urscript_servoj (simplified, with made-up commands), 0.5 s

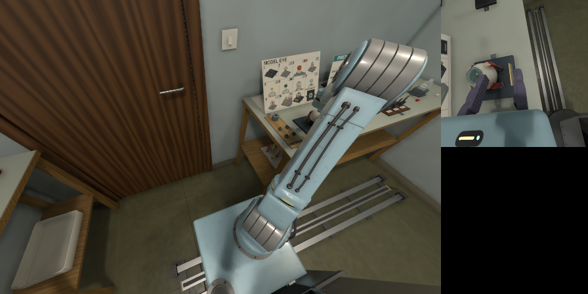R joints 62 28 9 106 -98 35 -78, 336 -544 155, 0 -77 -64, -100 0 1, 46. Torso joints 459. Base. Camera 11 159 601, 59 -22 -78, -35 -94 0
servoj([1.0787, 0.4846, 0.1569, 1.8536, -1.7171, 0.6087, -1.3682])
rq_move(90)
set_torso([0.459])
set_base([0.000, 0.000, 0.0000])

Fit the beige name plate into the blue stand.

servoj([1.0974, 0.4430, 0.1619, 1.8420, -1.6270, 0.6004, -1.4750])
rq_move(0)
set_base([0.000, 0.000, 0.0001])
